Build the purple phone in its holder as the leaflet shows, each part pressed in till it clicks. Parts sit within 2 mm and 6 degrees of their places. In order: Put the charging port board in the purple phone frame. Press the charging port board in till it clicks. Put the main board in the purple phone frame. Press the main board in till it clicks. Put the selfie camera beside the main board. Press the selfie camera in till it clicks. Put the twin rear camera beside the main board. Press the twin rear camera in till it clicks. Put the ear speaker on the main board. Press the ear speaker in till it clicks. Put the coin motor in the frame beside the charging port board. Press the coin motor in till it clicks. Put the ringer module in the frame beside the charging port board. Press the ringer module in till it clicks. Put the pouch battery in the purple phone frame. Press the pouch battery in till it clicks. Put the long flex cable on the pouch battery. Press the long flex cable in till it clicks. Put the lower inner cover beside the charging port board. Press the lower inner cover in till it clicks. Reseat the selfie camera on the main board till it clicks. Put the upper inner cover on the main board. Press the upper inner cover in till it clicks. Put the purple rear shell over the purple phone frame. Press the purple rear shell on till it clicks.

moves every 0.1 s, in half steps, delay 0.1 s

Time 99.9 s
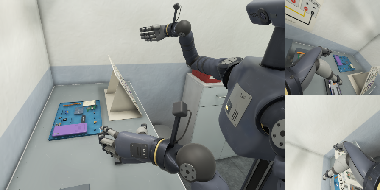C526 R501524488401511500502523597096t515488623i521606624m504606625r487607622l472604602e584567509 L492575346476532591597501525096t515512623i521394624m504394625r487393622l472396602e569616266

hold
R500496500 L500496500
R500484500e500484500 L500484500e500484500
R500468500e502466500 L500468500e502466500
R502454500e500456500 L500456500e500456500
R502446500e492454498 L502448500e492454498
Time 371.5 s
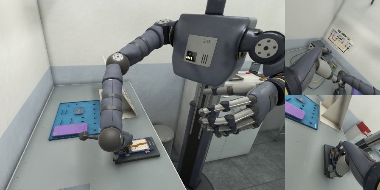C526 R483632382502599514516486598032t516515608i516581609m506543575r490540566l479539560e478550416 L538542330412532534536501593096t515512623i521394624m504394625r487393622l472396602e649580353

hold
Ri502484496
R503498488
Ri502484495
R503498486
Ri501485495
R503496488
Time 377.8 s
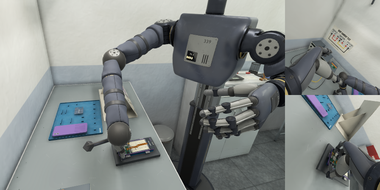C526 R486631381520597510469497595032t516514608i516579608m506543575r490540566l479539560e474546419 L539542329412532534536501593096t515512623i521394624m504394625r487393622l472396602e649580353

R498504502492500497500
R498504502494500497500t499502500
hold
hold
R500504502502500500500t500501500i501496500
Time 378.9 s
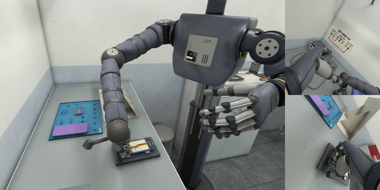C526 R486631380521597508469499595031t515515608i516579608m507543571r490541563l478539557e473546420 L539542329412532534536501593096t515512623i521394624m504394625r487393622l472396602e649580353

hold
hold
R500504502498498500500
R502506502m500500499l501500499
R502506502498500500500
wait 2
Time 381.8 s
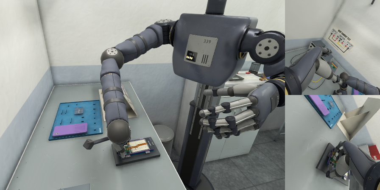C526 R486631380521597508468499595031t517515608i516578608m507543570r490540563l478539556e472546420 L539542329412532534536501593096t515512623i521394624m504394625r487393622l472396602e649580353

Rt499500500
Ri500499500
Rm500500502r500500503l501500502
R500500500i500495500m500500504l501500503
R500500500502498500500t499503500i500497500
Rt500506500i501496499m500500501r500501500l500501500
R500500500500500500500t500506499i501495498m500500498r500500498l500501498
Rt500507499i501494498m500500497r500500497
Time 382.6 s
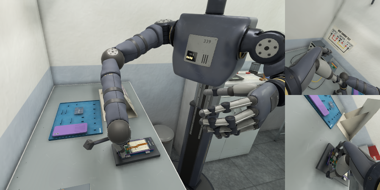C526 R486631380521597508468499595031t516515608i516578608m507543573r490541565l478540558e473546420 L539542329412532534536501593096t515512623i521394624m504394625r487393622l472396602e649580353

Ri501493498l501500498
Rt500508499m500500498r500501498
Ri501492497l500500499
Rt500509498i501491497m500501498r500501499l500500499
Rt500510498r500500499
Rt500511498i502490497r500500499
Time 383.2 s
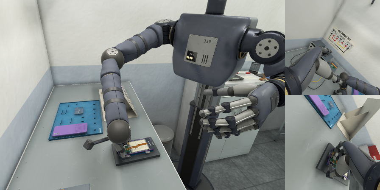C526 R486631380521597508468499595031t516515608i516578608m507544569r490541561l478540556e473546420 L539542329412532534536501593096t515512623i521394624m504394625r487393622l472396602e649580353

Ri502489497m500500499r500500499l500500499
Rt500512497i502489496
Rt500513497i502488496m500500499r500500499
Ri502487496m500500499l501501499
Rt500514497i502486495
Rm500500499r500501499
Rt500515497i502485495l500500499
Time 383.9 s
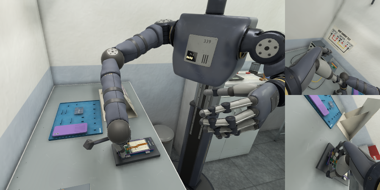C526 R486631380521597508468499595031t516515608i516578608m507544567r490542560l479541554e473546420 L539542329412532534536501593096t515512623i521394624m504394625r487393622l472396602e649580353

Rt501516496m500500499
Ri503484494r500500499
Rt501517496m500500499
Rt501518495i503483493
Ri503482493m500500499r500500499l500500499
Rt501519495
Rt501520495i503481493m500500499r500501499l500501499
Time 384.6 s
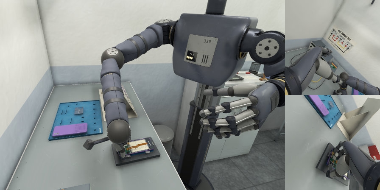C526 R486631380521597508468499595030t516516608i516578608m507544566r490542559l478540553e473546420 L539542329412532534536501593096t515512623i521394624m504394625r487393622l472396602e649580353

Ri503480492
Rt501521494
Rt501522494m500501499r499500499
Rt501522493i504479491
Rt501523493i504478491l500500499
Rm500500499
Rt501524492i504477490r500501499
Rt501525492m500500499
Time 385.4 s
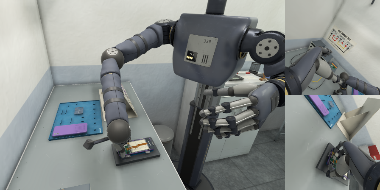C526 R486631380521597508468499595031t516516608i516578608m507545564r490542557l478541552e473546420 L539542329412532534536501593096t515512623i521394624m504394625r487393622l472396602e649580353

Ri504476489r500501499
hold
hold
Rt501526491i504478491m500500499
hold
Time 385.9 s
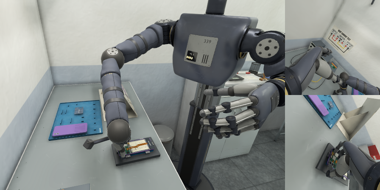C526 R486631380521597508469499595030t517516609i516577607m507545562r490543556l478541551e473546420 L539542329412532534536501593096t515512623i521394624m504394625r487393622l472396602e649580353

Ri504478491
hold
Rt501526490
hold
hold
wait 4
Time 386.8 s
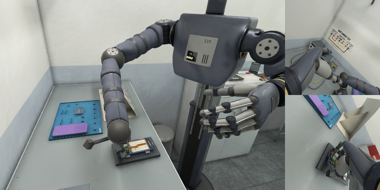C526 R486631380521597508469498595030t517516609i516577607m507545562r490543556l478541551e473546420 L539542329412532534536501593096t515512623i521394624m504394625r487393622l472396602e649580353

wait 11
Ri504478492
hold
hold
hold
hold
hold
hold
hold
hold
hold
Rt500525489
hold
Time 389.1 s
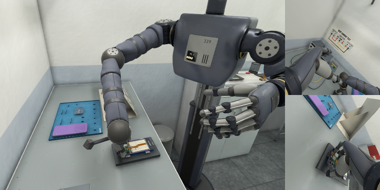C526 R486631380521597509468498595030t517516609i516577607m507545562r490543556l478541551e473546419 L539542329412532534536501593096t515512623i521394624m504394625r487393622l472396602e649580353

hold
Ri504477491
hold
hold
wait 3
R498500502500500500500
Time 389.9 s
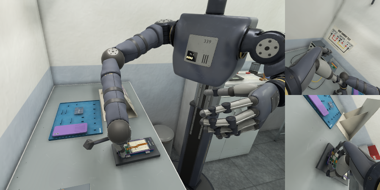C526 R486631380521597509468498595030t517517609i516578608m507545562r490543556l478541551e473546419 L539542329412532534536501593096t515512623i521394624m504394625r487393622l472396602e649580353

hold
hold
Ri504477491
R500500502500500500500
hold
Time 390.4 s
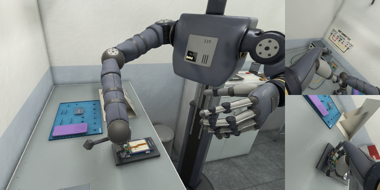C526 R486631380520597509469498595029t517517610i516578608m507545562r490543556l478541551e473546419 L539542329412532534536501593096t515512623i521394624m504394625r487393622l472396602e649580353

hold
hold
hold
R498502502498498498500t499511497i501489497
R498504504496498498500t499500500i500499500
Rt500500499
